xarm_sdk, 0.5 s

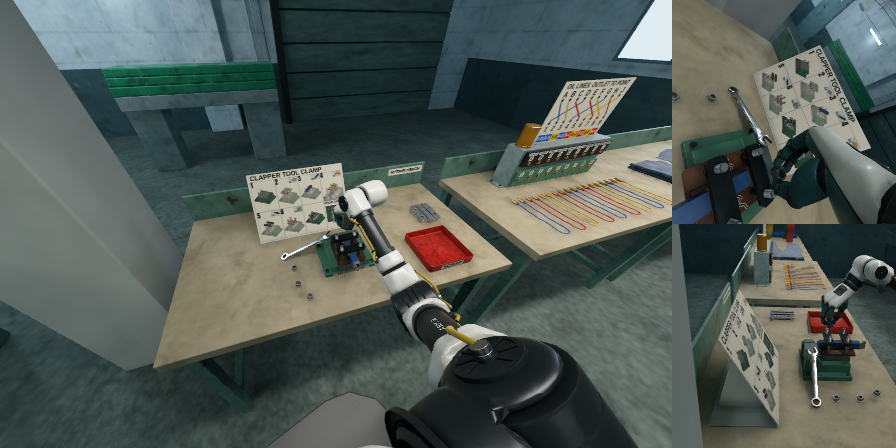R 573 -417 1029, 8 -23 -97, 94 33 0, 13, tips 14 31 124, 25 59 126, 6 60 125, -10 42 56, -21 40 51. Base. Camera 64 -49 1568, 64 -41 -65, -53 -85 0
arm.set_servo_cartesian([573.4, -416.6, 1028.5, -179.9, 14.0, 109.6])
arm.set_gripper_position(115)
arm.move_thumb(14.2, 31.2, 124.4)
arm.move_index(24.6, 58.8, 125.9)
arm.move_middle(6.5, 59.6, 125.2)
arm.move_ring(-10.3, 41.7, 56.4)
arm.move_little(-21.5, 40.4, 51.5)
base.move(0.0, 0.0, 0.0)

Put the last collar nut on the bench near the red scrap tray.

arm.set_servo_cartesian([535.8, -525.4, 1035.2, -179.8, 13.8, 106.3])
arm.set_gripper_position(4)
arm.move_thumb(16.7, 42.7, 120.9)
arm.move_index(22.7, 51.0, 123.1)
arm.move_middle(6.3, 54.8, 123.2)
arm.move_ring(-10.2, 43.7, 55.5)
arm.move_little(-21.4, 41.3, 50.5)
